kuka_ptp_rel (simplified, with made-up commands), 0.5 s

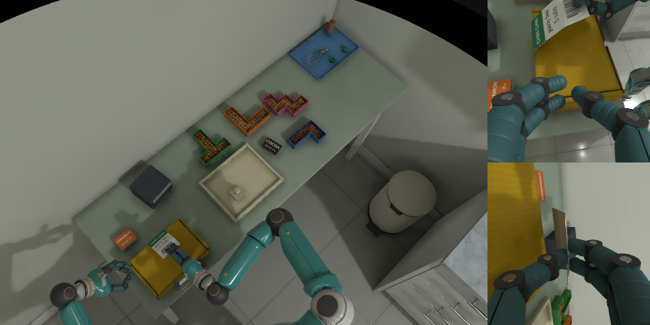R joints 80 38 -79 122 0 -96 96, 534 -28 168, 94 5 -34, 34 1 94, 0, tips 0 -7 145, 12 6 146, -12 6 146. L joints 69 34 -12 61 88 -102 19, 575 127 168, -13 -73 -67, -99 17 0, 5, tips 0 11 145, 12 -10 147, -12 -11 147. Torso joints 461. Base. Camera 162 94 1714, 26 -31 -91, -68 -73 5

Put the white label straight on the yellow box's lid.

R: PTP_REL {A1 0.03, A2 -3.04, A3 0.03, A4 -0.08, A5 -0.34, A6 -4.02, A7 0.08}
